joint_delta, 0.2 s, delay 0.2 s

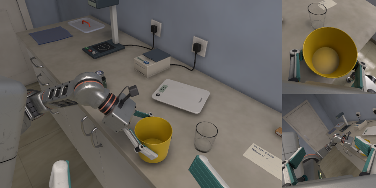R joints 88 30 -1 143 -113 96 33, 326 -92 1323, 30 95 -7, 87 -31 -38, 144. L joints 65 49 -41 130 -134 86 -9, 566 130 981, 47 -60 -65, -78 -62 0, 109. Torso joints 199. Camera 246 -198 1520, 49 62 -61, 78 -63 -1

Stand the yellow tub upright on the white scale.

R500500500500500500500501 L579476484389472535504496
